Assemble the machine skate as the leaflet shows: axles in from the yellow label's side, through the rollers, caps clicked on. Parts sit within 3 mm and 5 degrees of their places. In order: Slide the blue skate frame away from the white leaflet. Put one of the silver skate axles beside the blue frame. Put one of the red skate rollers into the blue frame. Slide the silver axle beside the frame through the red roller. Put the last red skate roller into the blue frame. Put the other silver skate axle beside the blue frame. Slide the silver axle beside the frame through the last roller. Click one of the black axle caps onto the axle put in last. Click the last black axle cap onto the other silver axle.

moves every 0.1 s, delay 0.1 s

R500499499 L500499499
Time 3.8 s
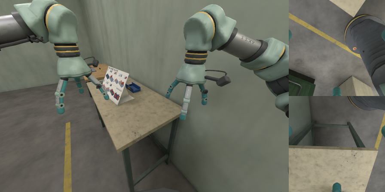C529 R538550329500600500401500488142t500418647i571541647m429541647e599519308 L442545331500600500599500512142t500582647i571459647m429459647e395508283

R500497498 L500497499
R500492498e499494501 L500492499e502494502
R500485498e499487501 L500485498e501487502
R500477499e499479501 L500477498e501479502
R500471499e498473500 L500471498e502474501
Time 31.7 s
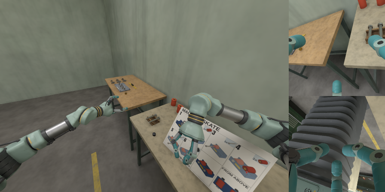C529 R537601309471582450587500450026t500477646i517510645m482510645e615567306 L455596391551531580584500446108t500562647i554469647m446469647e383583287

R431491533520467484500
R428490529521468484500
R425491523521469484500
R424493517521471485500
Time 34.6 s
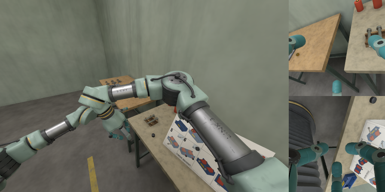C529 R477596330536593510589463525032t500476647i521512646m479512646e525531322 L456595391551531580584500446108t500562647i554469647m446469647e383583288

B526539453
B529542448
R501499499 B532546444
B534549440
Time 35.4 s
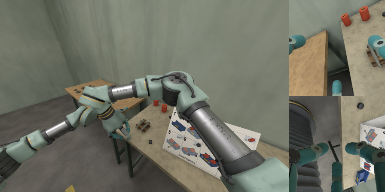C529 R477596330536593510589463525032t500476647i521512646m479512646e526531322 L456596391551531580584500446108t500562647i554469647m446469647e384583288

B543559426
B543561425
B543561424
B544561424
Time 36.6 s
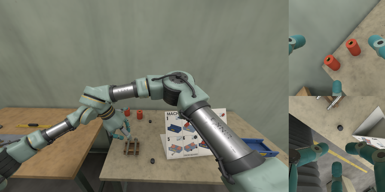C529 R478596330536593510589463525032t500476647i521512646m479512646e527531322 L456595391551531580584500446108t500562647i554469647m446469647e385583287

B530544447
B527540451
B524536456
B521532462
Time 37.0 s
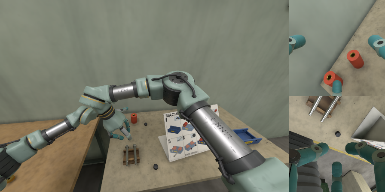C529 R478596330536593510589463525032t500476647i521512646m479512646e527531322 L457596390551531580584500446108t500562647i554469647m446469647e384583289

B518527468
B514522474
B511517480
B508512485
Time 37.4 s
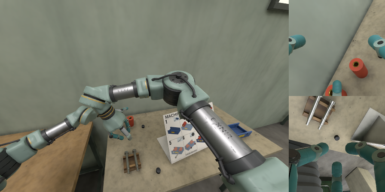C529 R478596330536593510589463525032t500476647i521512646m479512646e528531321 L457596390551531580584500446108t500562647i554469647m446469647e385583286

B504506492
hold
hold
hold
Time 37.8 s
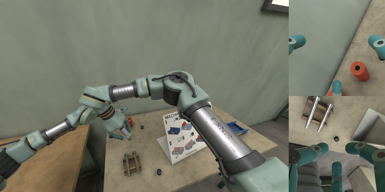C529 R478596330536593510589463525032t500476647i521512646m479512646e527531321 L457596390551531580584500446108t500562647i554469647m446469647e385583286

hold
hold
hold
hold
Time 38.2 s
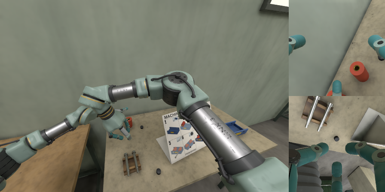C529 R477596330536593510589463525032t500476647i521512646m479512646e526531321 L456595390551531580584500446108t500562647i554469647m446469647e384583287

hold
hold
R502500498 L502500498
R501505499e498508500 L501505499e501506502
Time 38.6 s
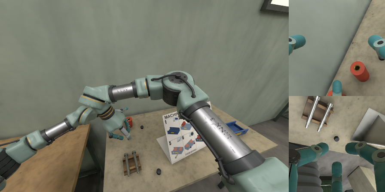C529 R478596330536593510589463525032t500476647i521512646m479512646e526531321 L456595390551531580584500446108t500562647i554469647m446469647e384583287

R501513499e498515500 L501513499e501513502
R501522499e498524500 L501521499e502522502
R501528499e498529501 L501527499e502527501
R501528499e498530501 L502528499e502528501
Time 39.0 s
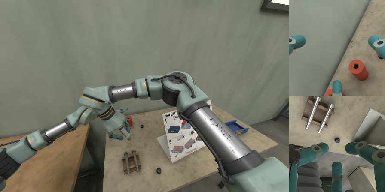C529 R477597330536593510589463525032t500476647i521512646m479512646e526531322 L456596391551531580584500446108t500562647i554469647m446469647e384584287

R502526499e499528500 L502526498e502527501
R502525499e499528500 L502525498e501526501
R502524499e499527500 L501524498e501526501
R501524499e499527500 L501524498e501525502
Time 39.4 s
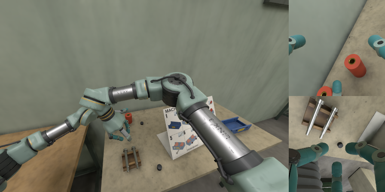C529 R477598330536593510589463525032t500476647i521512646m479512646e526532322 L456597390551531580584500446108t500562647i554469647m446469647e384584287

R501524499e498527500 L501524499e501525502
R501524499e498527500 L502524499e501525502
R501524498e499527500 L502524499e502525502
R502523499e499526500 L502523498e502525502
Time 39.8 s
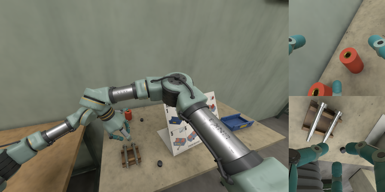C529 R477598330536593510589463525032t500476647i521512646m479512646e526532322 L456597391551531580584500446108t500562647i554469647m446469647e384584287

R502521498e499524499 L501521498e501523502
R502516499e499521499 L501516498e500520502
R501509499
hold
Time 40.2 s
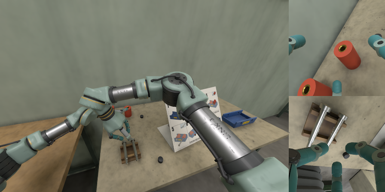C529 R478597330536593510589463525032t500476647i521512646m479512646e526531322 L456597390551531580584500446108t500562647i554469647m446469647e384584287

hold
hold
hold
L502500499
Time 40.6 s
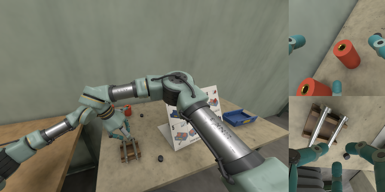C529 R477596330536593510589463525032t500476647i521512646m479512646e526531322 L456595390551531580584500446108t500562647i554469647m446469647e383583287

R500500499 L501499499
R492504496500499500500 L491493498
R483509492500498500500 L478485496500499500500
R477511490 L460482494
R478511490500498500500 L446486492500499500500
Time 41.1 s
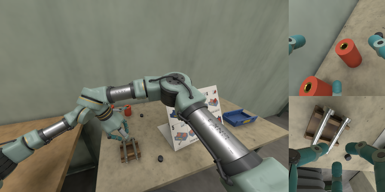C529 R475598329536593511589463526032t500476647i521512646m479512646e523532321 L452594390551531580584500446108t500562647i554469647m446469647e381581285

R486507493 L436495492500499500500
R494503496 L434505492500499500500
L438516492500498500500
L445524493
